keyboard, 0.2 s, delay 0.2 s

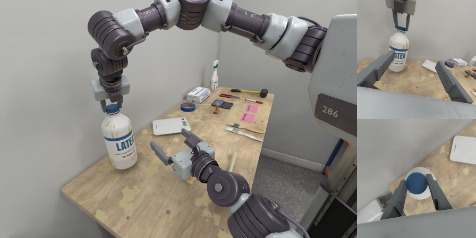R -258 264 572, -31 84 44, 81 0 58, 46. L -33 307 423, -59 0 81, 81 0 59, 104. Camera 548, -1 49 87, 100 2 0

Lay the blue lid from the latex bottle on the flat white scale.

R> a2 f10 q1 x9
